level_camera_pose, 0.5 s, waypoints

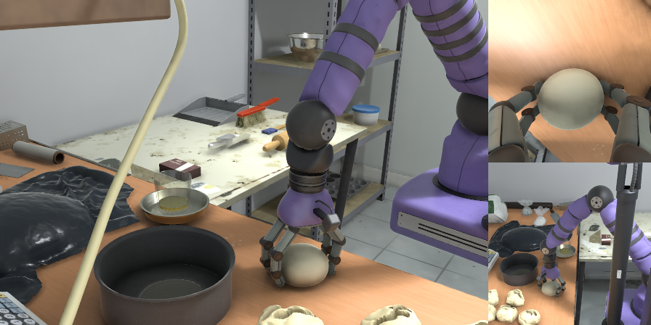R 103 454 720, 0 100 0, -92 0 -39, 81, tips 19 -47 146, 18 50 146, -18 49 146, -18 -51 146. Camera 468, 0 35 94, 100 -1 0
R526614430500600500408500461081t500500500i500500500m500500500r500500500

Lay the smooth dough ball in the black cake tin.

R526609430500600500408500461058t500509500i500481500m500482500r500519501
